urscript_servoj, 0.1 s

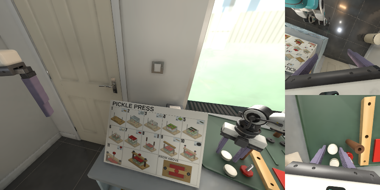R joints 90 69 -103 97 -92 77 65, 448 -403 21, 1 0 -100, -60 -80 0, 56. L joints 149 65 -117 104 -61 111 -124, 360 356 332, 0 0 -100, -29 96 0, 128. Torso joints 388. Base. Camera 160 3 522, 86 3 -51, 3 -100 0
servoj([1.5720, 1.2030, -1.8007, 1.6925, -1.6015, 1.3371, 1.1321]) # right
rq_move(143) # right
servoj([2.5974, 1.1383, -2.0369, 1.8169, -1.0569, 1.9374, -2.1704]) # left
rq_move(0) # left
set_torso([0.388])
set_base([0.000, 0.000, 0.0000])

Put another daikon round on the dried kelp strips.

servoj([1.5719, 1.2028, -1.8006, 1.6924, -1.5999, 1.3399, 1.1317]) # right
rq_move(151) # right
set_base([0.000, 0.000, 0.0003])
